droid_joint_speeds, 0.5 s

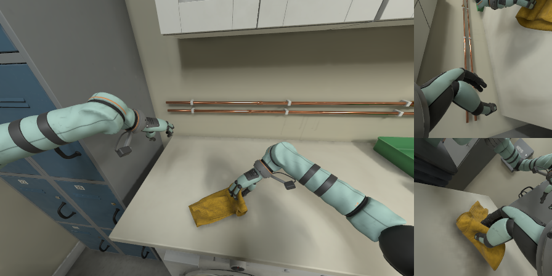R joints 71 31 -49 76 140 -94 -41, 479 8 36, -11 21 -97, -46 85 24, 7, tips 12 32 103, 17 51 105, 4 53 105. L joints 73 94 -44 123 90 -67 18, 524 297 225, 47 34 -81, -67 74 -8, 39, tips 12 -13 105, 18 -65 105, 3 -65 106. Torso joints 214. Base. Head 15 24. Camera 168 24 480, 81 23 -54, 25 -97 -4

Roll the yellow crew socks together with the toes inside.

[0.35, -0.02, -0.33, 0.15, -0.24, -0.05, 0.37, 1.00, 0.000, 0.000, 0.000, 0.000, -0.003, -0.002, 0.000, 0.000, 0.000, 0.00, 0.00, 0.00, 0.00, 0.00, 0.00, 0.00, 0.51, 0.000, 0.000, 0.000, 0.000, 0.000, 0.000, 0.000, 0.000, 0.000, 0.001, 0.000, 0.000, 0.000, 0.00, 0.00]
